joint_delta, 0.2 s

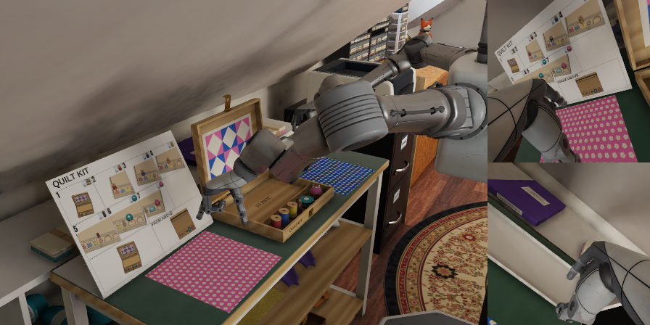R joints 72 65 -96 98 44 -38 74, 740 -303 67, 0 1 -100, 100 6 0, 27, tips 14 20 134, 16 81 136, 7 47 80, -11 44 71. L joints 69 100 -102 127 31 -50 100, 545 503 119, 0 0 -100, -90 -43 0, 73, tips 9 10 133, 17 -111 135, 7 -47 81, -11 -43 72. Torso joints 673. Base. Camera -113 1351 738, 52 -75 -40, -82 -57 0

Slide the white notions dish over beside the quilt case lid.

R496482495413536521480499t500500500i500500500m500500500r500500500 L490494497494485505511500t500500500i500498500m500500500r500500501 T508 B500500500
